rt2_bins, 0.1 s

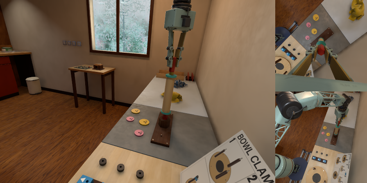R 743 -624 417, 0 0 -100, 66 -75 0, 29. Base. Camera 0 -654 516, 90 26 -36, 30 -95 5

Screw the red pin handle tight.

0 128 128 128 128 128 128 195 128 128 128
